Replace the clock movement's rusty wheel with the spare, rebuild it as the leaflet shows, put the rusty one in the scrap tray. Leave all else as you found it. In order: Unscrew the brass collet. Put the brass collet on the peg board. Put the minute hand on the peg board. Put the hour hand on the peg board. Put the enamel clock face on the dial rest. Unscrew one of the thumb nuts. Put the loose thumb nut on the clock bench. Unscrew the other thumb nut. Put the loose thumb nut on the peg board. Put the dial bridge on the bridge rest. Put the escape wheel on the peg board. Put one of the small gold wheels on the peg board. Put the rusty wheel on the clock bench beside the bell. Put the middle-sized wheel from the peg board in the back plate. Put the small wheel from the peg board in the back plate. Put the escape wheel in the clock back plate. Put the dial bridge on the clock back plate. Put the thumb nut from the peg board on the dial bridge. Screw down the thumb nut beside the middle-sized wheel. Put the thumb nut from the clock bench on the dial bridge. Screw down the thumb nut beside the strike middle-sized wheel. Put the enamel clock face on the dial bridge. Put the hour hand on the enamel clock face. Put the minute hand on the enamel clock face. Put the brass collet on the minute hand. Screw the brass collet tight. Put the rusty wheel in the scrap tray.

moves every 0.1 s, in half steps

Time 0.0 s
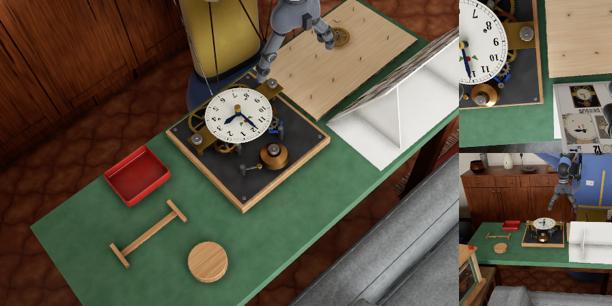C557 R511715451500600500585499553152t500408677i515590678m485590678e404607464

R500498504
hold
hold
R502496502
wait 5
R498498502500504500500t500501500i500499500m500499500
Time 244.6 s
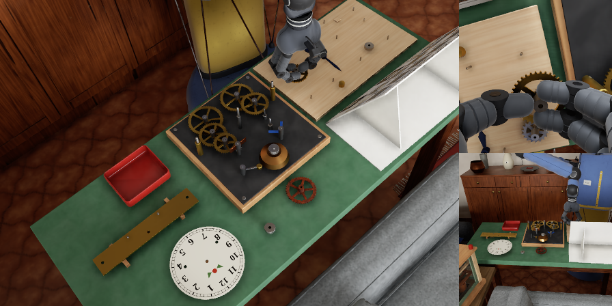C557 R513749468501600501407501463000t500487658i515510660m485509659e413630454

R450440448e431474521
R452458450
R456478452
R456496452
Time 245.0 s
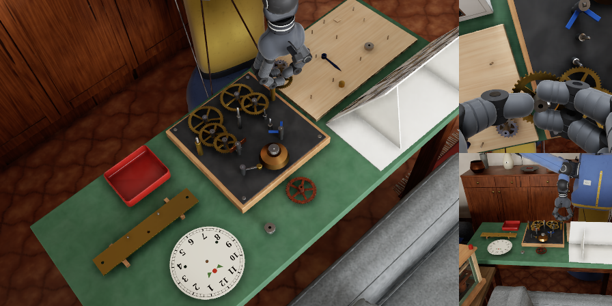C557 R504742458501600501407501463000t500487658i515510660m485509659e399626458

R454508452
R458522456
R466530464e470524495
R479528479e484518495
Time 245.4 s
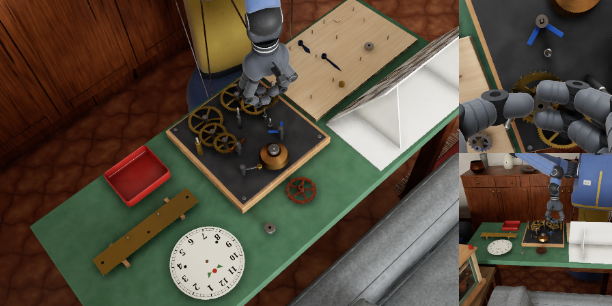C557 R494747448500600501407501463000t500487658i515510660m485509659e391631457

R490524492e492516494
R498522498e496516492
R500522500e498516492
R500514502498502500500
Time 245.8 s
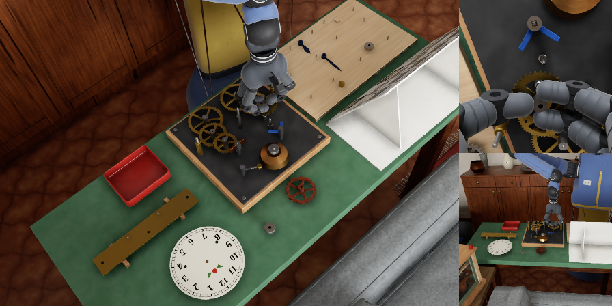C557 R493753446500600501407500463000t500487658i515510660m485509659e391634456

hold
hold
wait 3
R500498502
hold
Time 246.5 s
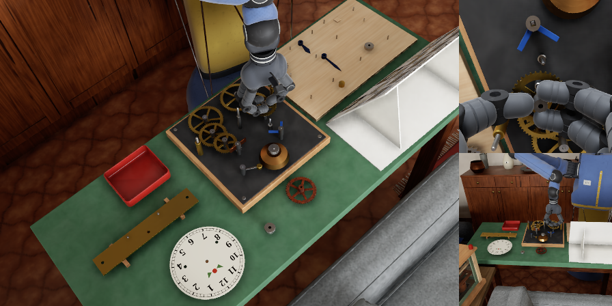C557 R493754446500600500407500464000t500487658i515510660m485509659e390634456

R500500502
R500502502
R502502502
R502502504
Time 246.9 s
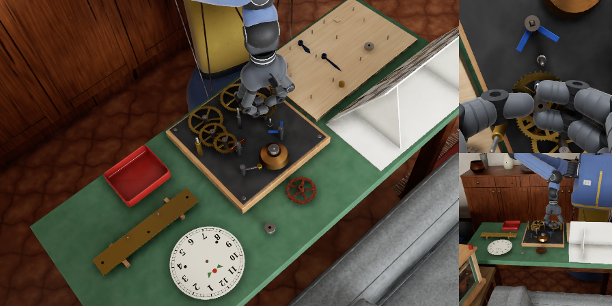C557 R493755446500600500407500464000t500487658i515510660m485509659e391635456

R502504504
R500504502
R500506502
R502506502
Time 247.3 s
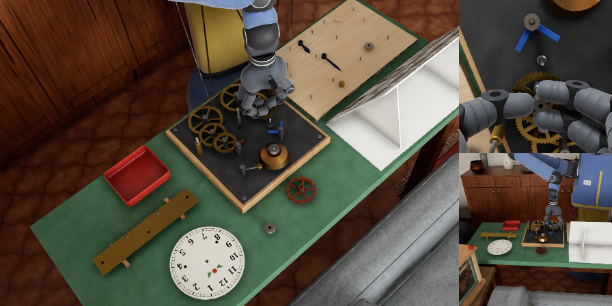C557 R493756446500600500407500464000t500487658i515510660m485509659e391636455

R502506502
R502506502
R500506502
R500506502
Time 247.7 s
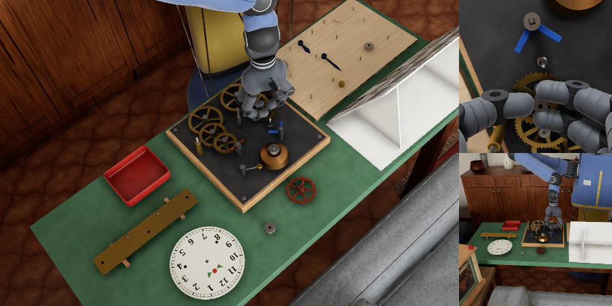C557 R493758446500600500407500464000t500487658i515510660m485509659e391637455

R502506502
R502506502
R500506502
R500504502
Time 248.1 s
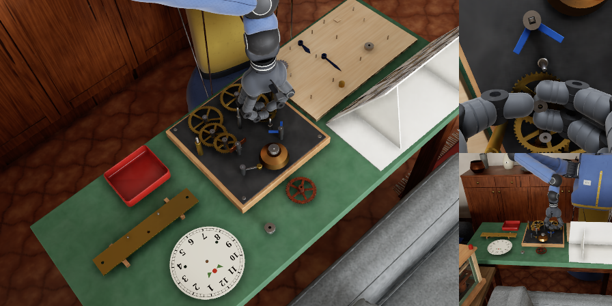C557 R493760446500600500407500464000t500487658i515510660m485509659e391638454

R500502502
hold
hold
R502498502
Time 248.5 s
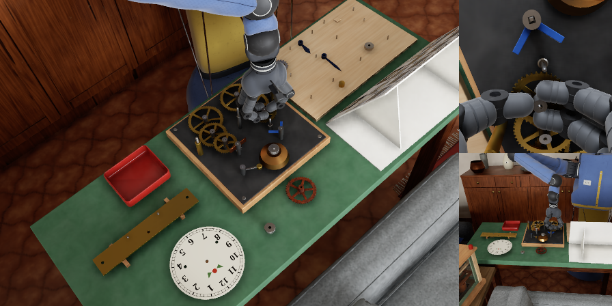C557 R493761446500600500407500464000t500487658i515510659m485509659e391638454

hold
hold
Ri500501500m500501500
R500496502t500497500i500504500m500505500
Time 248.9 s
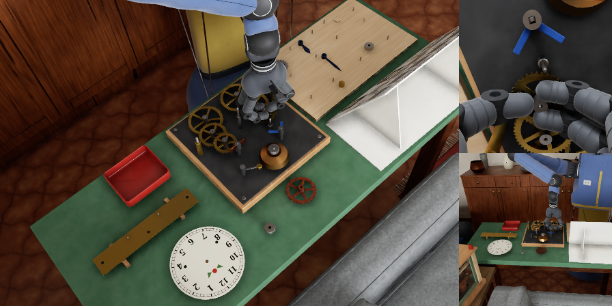C557 R493761446500600500407500464000t500487658i515510659m485509659e391638454

Rt500493501i500508501m500509501
Rt500492501i500509501m500510501
hold
hold
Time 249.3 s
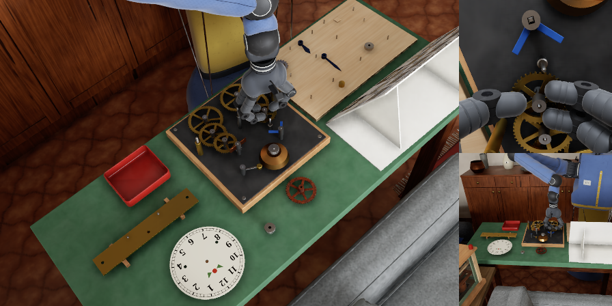C557 R493761446500600500407500464017t500479659i515519660m485519660e391638454

Rt500499500
hold
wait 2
R502482502
R502464502
